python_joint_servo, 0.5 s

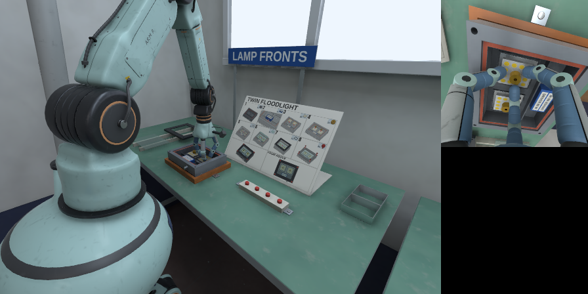R joints -30 32 119 -8 23 -132, 355 215 56, 1 1 -100, -98 20 0, 28, tips 0 -22 147, 19 11 146, -19 11 146. Torso joints 291. Base. Camera -64 -452 450, 55 73 -41, 80 -60 -1
arm.servo_j([-0.515, 0.556, 2.077, -0.139, 0.397, -2.298])
arm.gripper.move(0.028)
arm.move_thumb(0.000, -0.022, 0.147)
arm.move_index(0.019, 0.011, 0.146)
arm.move_middle(-0.019, 0.011, 0.146)
torso.move(0.291)
base.move(0.000, 0.000, 0.000)

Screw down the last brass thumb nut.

arm.servo_j([-0.514, 0.571, 2.069, -0.142, 0.395, -2.894])
arm.move_index(0.019, 0.011, 0.147)
